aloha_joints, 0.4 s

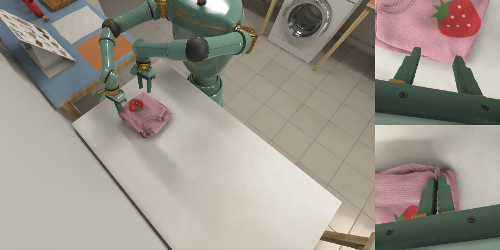R joints 97 31 -94 77 -121 77 26, 653 -158 72, 28 15 -95, 2 -99 -15, 5. L joints 126 -11 -113 86 -112 88 68, 495 -87 149, 38 12 -92, 1 -99 -12, 50. Torso joints 250. Base. Camera 829 454 948, -33 -26 -91, -58 81 -2
[2.197, -0.187, -1.966, 1.509, -1.955, 1.534, 1.194, 0.46, 1.696, 0.537, -1.633, 1.341, -2.106, 1.352, 0.461, 0.04, 0.250, 0.000, 0.000, 0.000]

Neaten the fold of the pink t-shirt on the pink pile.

[2.185, -0.213, -1.972, 1.487, -1.967, 1.528, 1.209, 0.48, 1.695, 0.538, -1.633, 1.341, -2.106, 1.351, 0.460, 0.06, 0.250, 0.000, 0.000, 0.000]
